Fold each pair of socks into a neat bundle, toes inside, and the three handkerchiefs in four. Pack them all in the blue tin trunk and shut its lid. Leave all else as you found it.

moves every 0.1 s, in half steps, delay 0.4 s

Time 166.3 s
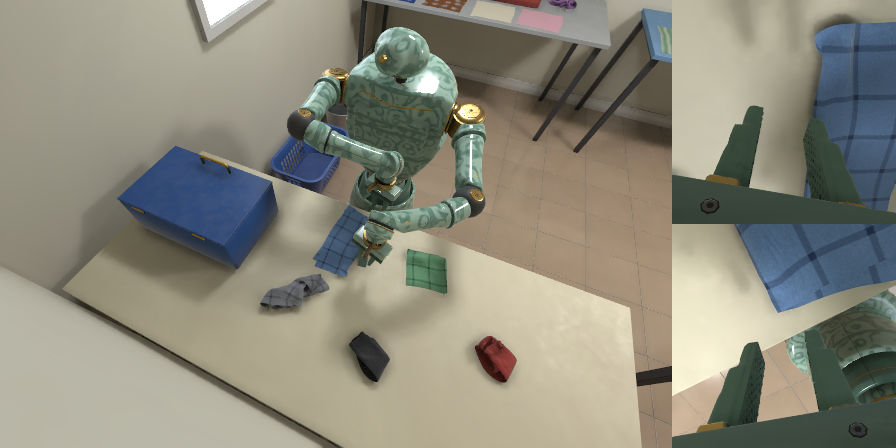C557 R542722414500600499424500565032e476653441 L528722362490599505424489564032e599676386

hold
hold
hold
R485498507499506498503 L500498500498508501503
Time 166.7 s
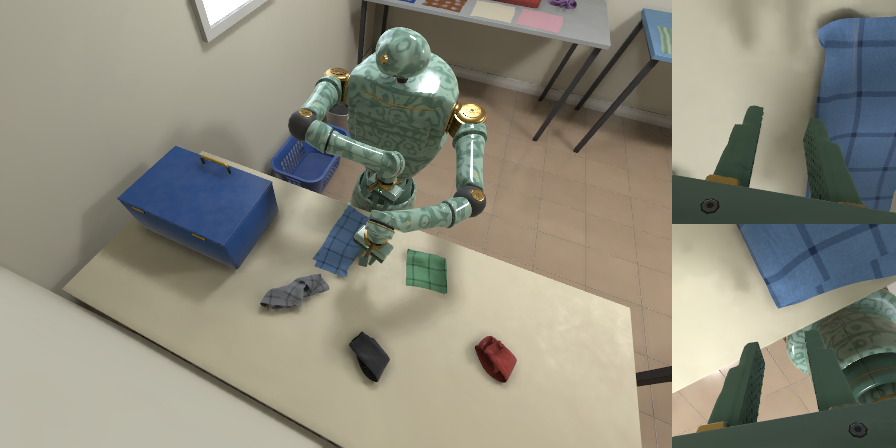C557 R542722414500600499424500565032e476653441 L527722362490599505424489564032e599676386

R470496513499512496500 L500496503498518501500
R454496518499516493500 L498494504497526500500
R442496520498520491500 L498494504496532501500
R438496518498522491500 L500494503497534502500
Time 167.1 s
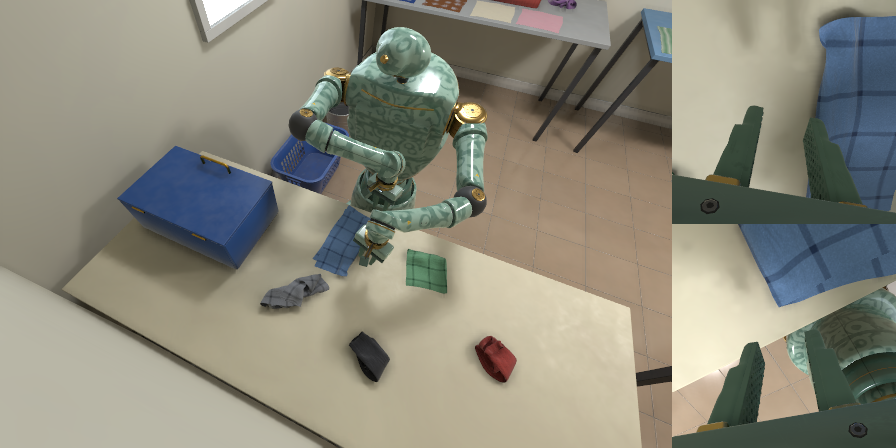C557 R542722414500600499424501565032e476653441 L527722362490599505424489565034e599676386

R443496514498524491500 L501496504497536502500
R447498511498524491500 L501498504496536501500
R451498508498524491500 L501498504496536501500
R455498507500524490500 L499498506497534502500
